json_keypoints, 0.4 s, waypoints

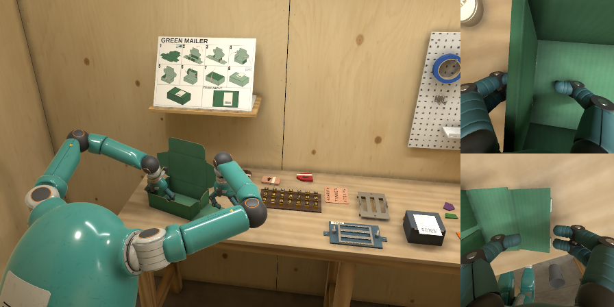R 559 -207 873, 5 1 -100, -1 -100 -1, 45, tips 0 -32 129, 12 30 130, -12 31 130. L 567 120 826, 35 12 -93, 5 -99 -11, 46, tips 0 33 129, 12 -30 130, -12 -31 131. Base. Camera -609 -904 1863, 76 44 -47, 49 -87 -2
{"right": {"points": [552.7, -207.7, 992.6, 559.5, -174.3, 873.0, 559.1, -239.7, 872.6], "thumb": [0.0, -32.0, 129.3], "index": [11.5, 30.4, 130.2], "middle": [-11.5, 30.6, 130.4]}, "left": {"points": [524.2, 105.5, 937.6, 568.4, 86.7, 822.7, 564.9, 152.5, 829.8], "thumb": [0.0, 32.8, 128.5], "index": [11.5, -30.3, 130.2], "middle": [-11.5, -30.9, 130.5]}, "base": [0.0, 0.0, 0.000]}

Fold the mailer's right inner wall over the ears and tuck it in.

{"right": {"points": [554.5, -249.7, 955.2, 560.3, -184.0, 849.7, 561.0, -247.1, 831.0], "thumb": [0.0, -32.6, 129.6], "index": [11.5, 30.7, 130.3], "middle": [-11.5, 31.2, 130.6]}, "left": {"points": [525.5, 101.6, 921.1, 568.4, 80.0, 804.0, 564.2, 159.7, 815.5], "thumb": [0.0, 46.7, 135.5], "index": [11.5, -30.4, 130.2], "middle": [-11.5, -30.9, 130.4]}}
